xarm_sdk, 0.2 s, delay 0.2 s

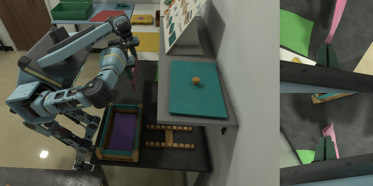R 470 53 213, 29 1 -96, -96 -6 -29, 2. L 458 272 216, 29 3 -96, -96 -6 -29, 2. Base. Camera 656 -781 910, -12 71 -70, 99 14 -3
right.set_servo_cartesian([469.9, 53.3, 213.0, -163.2, -0.1, -86.7])
right.set_gripper_position(18)
left.set_servo_cartesian([457.6, 271.5, 215.6, -163.2, 0.5, -86.5])
left.set_gripper_position(17)
base.move(0.0, 0.0, 0.0)

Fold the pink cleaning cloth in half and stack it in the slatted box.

right.set_servo_cartesian([470.6, 54.7, 212.7, -163.2, -0.2, -86.7])
right.set_gripper_position(12)
left.set_servo_cartesian([457.9, 273.1, 215.0, -163.3, 0.4, -86.4])
left.set_gripper_position(6)
base.move(-0.1, -10.7, 0.0)
